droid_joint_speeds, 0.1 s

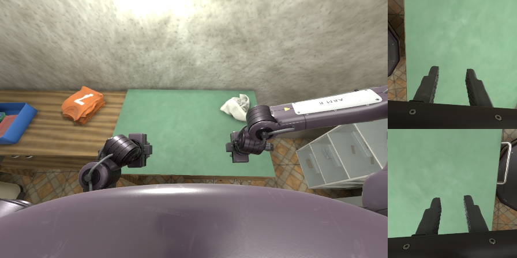R joints 96 45 -126 131 -60 -31 78, 351 -168 171, 25 0 -97, -97 -1 -25, 32. L joints -32 -1 3 143 -39 -88 -52, 337 189 212, 38 1 -93, 93 2 38, 38. Torso joints 826. Base. Head 0 60. Camera 120 -3 760, 50 0 -87, 0 -100 0

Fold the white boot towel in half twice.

[0.00, 0.01, 0.00, 0.00, 0.01, 0.00, -0.02, 0.71, 0.01, 0.01, -0.01, 0.00, 0.00, -0.01, 0.02, 0.66, 0.000, 0.005, -0.229, 0.00, 0.00, 0.00]
